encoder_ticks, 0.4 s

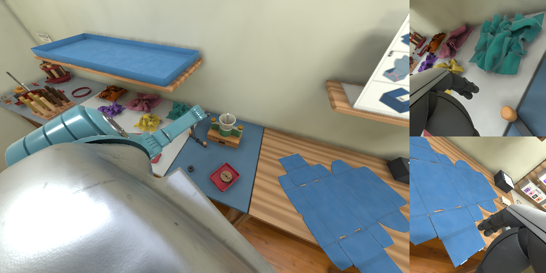R joints -13 42 9 116 36 -63 12, 385 -398 155, 0 0 -100, 100 0 0, 96, tips 15 -12 123, 21 106 124, 4 106 125. L joints 14 32 -2 76 -5 -89 86, 395 546 77, -4 0 -100, 3 -100 0, 96, tips 15 12 123, 24 -105 124, 6 -106 126. Torso joints 445. Base. Head 47 50. Camera 82 56 698, 44 47 -77, 73 -68 0
1899,2529,2148,3365,2459,1331,2187,96,15,-12,123,21,106,124,4,106,125,2211,2414,2026,2917,1990,1034,3025,96,15,12,123,24,-105,124,6,-106,126,445,0,0,2048,2582,2617

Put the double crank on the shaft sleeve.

1900,2528,2148,3365,2459,1331,2187,96,15,-12,123,21,106,124,4,106,125,2150,2447,2013,2996,2036,1110,2927,96,15,12,123,24,-106,125,6,-106,125,445,0,0,2048,2580,2617
